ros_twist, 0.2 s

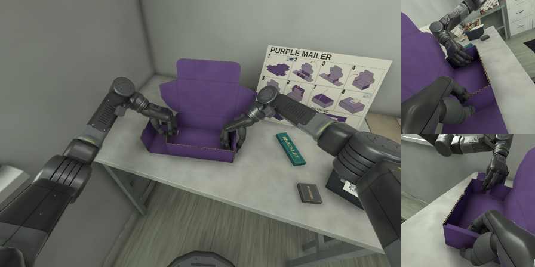R 501 -85 26, -47 7 -88, 13 99 1, 10, tips 12 28 125, 21 50 123, 4 57 123, -12 61 121, -27 57 109. L 537 157 45, -20 -16 -97, -12 98 -14, 0, tips 16 -43 124, 25 -55 127, 6 -54 124, -10 -43 55, -22 -42 51. Base. Head 3 44. Camera 105 6 544, 67 4 -74, 5 -100 0

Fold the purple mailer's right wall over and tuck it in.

right_twist: {linear: {x: 0.001, y: 0.000, z: 0.024}, angular: {x: -0.02, y: -0.11, z: 0.01}}
right_gripper: {position: 0.013}
right_thumb: {thumb_x: -0.002, thumb_y: -0.016, thumb_z: 0.000}
right_index: {index_x: 0.000, index_y: 0.009, index_z: 0.002}
right_middle: {middle_x: 0.000, middle_y: 0.012, middle_z: 0.000}
right_ring: {ring_x: 0.000, ring_y: 0.011, ring_z: 0.001}
right_little: {little_x: 0.003, little_y: 0.010, little_z: 0.000}
left_twist: {linear: {x: 0.007, y: 0.000, z: -0.004}, angular: {x: 0.00, y: 0.00, z: 0.00}}
left_gripper: {position: 0.000}
left_thumb: {thumb_x: 0.000, thumb_y: 0.000, thumb_z: 0.000}
left_index: {index_x: 0.000, index_y: 0.000, index_z: 0.000}
left_middle: {middle_x: 0.000, middle_y: 0.000, middle_z: 0.000}
left_ring: {ring_x: 0.000, ring_y: 0.000, ring_z: 0.000}
left_little: {little_x: 0.000, little_y: 0.000, little_z: 0.000}
cmd_vel: {linear: {x: 0.000, y: 0.000}, angular: {z: 0.00}}
head: {pan: 0.00, tilt: 0.00}
